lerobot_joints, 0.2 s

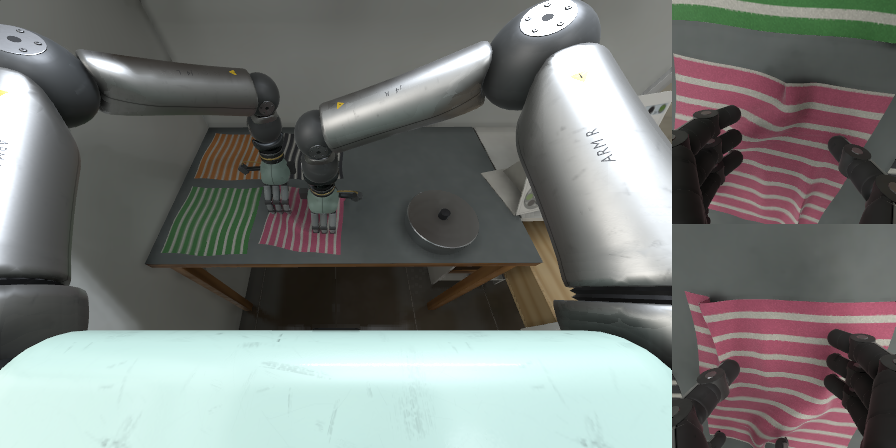R joints 106 2 -116 99 -64 3 6, 496 32 830, 15 0 -99, -99 1 -15, 79, tips 0 -50 145, 23 46 147, 0 46 147, -23 45 147. L joints 104 23 -122 85 -69 22 -30, 556 164 827, -14 0 -99, 99 -1 -14, 78, tips 0 50 145, 23 -46 147, 0 -46 147, -23 -46 147. Torso joints 663. Base. Head 0 58. Camera 125 1 1375, 53 0 -85, 0 -100 0
{"right_j1.pos": 105.6, "right_j2.pos": 2.4, "right_j3.pos": -116.1, "right_j4.pos": 98.9, "right_j5.pos": -63.5, "right_j6.pos": 2.7, "right_j7.pos": 6.0, "right_grip.pos": 62, "right_thumb_x.pos": 0.0, "right_thumb_y.pos": -50.0, "right_thumb_z.pos": 144.9, "right_index_x.pos": 23.0, "right_index_y.pos": 46.5, "right_index_z.pos": 146.7, "right_middle_x.pos": 0.0, "right_middle_y.pos": 46.3, "right_middle_z.pos": 146.5, "right_ring_x.pos": -23.0, "right_ring_y.pos": 44.5, "right_ring_z.pos": 146.6, "left_j1.pos": 104.1, "left_j2.pos": 22.6, "left_j3.pos": -121.9, "left_j4.pos": 85.1, "left_j5.pos": -68.6, "left_j6.pos": 21.8, "left_j7.pos": -29.5, "left_grip.pos": 62, "left_thumb_x.pos": 0.0, "left_thumb_y.pos": 49.7, "left_thumb_z.pos": 144.7, "left_index_x.pos": 23.0, "left_index_y.pos": -46.2, "left_index_z.pos": 146.7, "left_middle_x.pos": 0.0, "left_middle_y.pos": -45.9, "left_middle_z.pos": 146.7, "left_ring_x.pos": -23.0, "left_ring_y.pos": -45.6, "left_ring_z.pos": 146.6, "t1.pos": 663.1, "forward.pos": 0.0, "left.pos": 0.0, "turn_left.pos": 0.0, "pan.pos": 0.0, "tilt.pos": 58.0}

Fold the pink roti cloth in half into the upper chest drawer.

{"right_j1.pos": 105.3, "right_j2.pos": 2.3, "right_j3.pos": -115.9, "right_j4.pos": 96.6, "right_j5.pos": -63.9, "right_j6.pos": 5.0, "right_j7.pos": 5.1, "right_grip.pos": 50, "right_thumb_x.pos": 0.0, "right_thumb_y.pos": -44.1, "right_thumb_z.pos": 144.9, "right_index_x.pos": 23.0, "right_index_y.pos": 35.4, "right_index_z.pos": 146.7, "right_middle_x.pos": 0.0, "right_middle_y.pos": 35.3, "right_middle_z.pos": 146.5, "right_ring_x.pos": -23.0, "right_ring_y.pos": 36.1, "right_ring_z.pos": 146.5, "left_j1.pos": 104.7, "left_j2.pos": 23.8, "left_j3.pos": -121.4, "left_j4.pos": 88.1, "left_j5.pos": -68.1, "left_j6.pos": 19.7, "left_j7.pos": -28.6, "left_grip.pos": 50, "left_thumb_x.pos": 0.0, "left_thumb_y.pos": 43.8, "left_thumb_z.pos": 144.7, "left_index_x.pos": 23.0, "left_index_y.pos": -35.1, "left_index_z.pos": 146.7, "left_middle_x.pos": 0.0, "left_middle_y.pos": -37.1, "left_middle_z.pos": 146.7, "left_ring_x.pos": -23.0, "left_ring_y.pos": -36.9, "left_ring_z.pos": 146.6, "t1.pos": 663.1, "forward.pos": 0.0, "left.pos": 0.0, "turn_left.pos": 0.0, "pan.pos": 0.1, "tilt.pos": 58.0}
